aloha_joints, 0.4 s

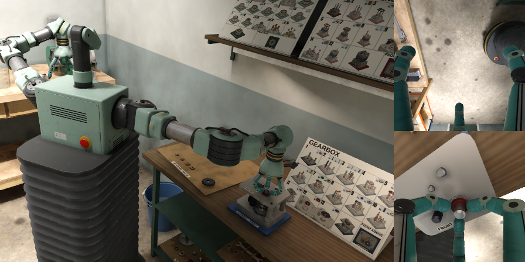R joints 78 116 -88 93 -115 98 -55, 150 -696 132, 0 0 -100, -100 -3 0, 28, tips 0 -23 132, 19 10 131, -19 10 131. L joints 120 64 -100 87 -129 137 -118, 460 449 321, 0 0 -100, 0 -100 0, 142, tips 0 82 147, 71 -41 147, -71 -41 147. Torso joints 355. Base. Camera -868 -699 842, 86 25 -44, 32 -94 9
[2.091, 1.113, -1.744, 1.523, -2.259, 2.394, -2.054, 1.00, 0.000, 0.082, 0.147, 0.071, -0.041, 0.147, -0.071, -0.041, 0.147, 1.361, 2.029, -1.529, 1.621, -2.007, 1.707, -0.963, 0.20, 0.000, -0.023, 0.132, 0.019, 0.010, 0.131, -0.019, 0.010, 0.131, 0.355, 0.000, 0.000, 0.000]

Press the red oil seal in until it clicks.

[2.091, 1.113, -1.744, 1.522, -2.259, 2.394, -2.054, 1.00, 0.000, 0.082, 0.147, 0.071, -0.041, 0.147, -0.071, -0.041, 0.147, 1.358, 2.029, -1.522, 1.620, -2.007, 1.711, -0.966, 0.18, 0.000, -0.019, 0.132, 0.016, 0.009, 0.132, -0.017, 0.009, 0.132, 0.355, 0.000, 0.000, 0.000]
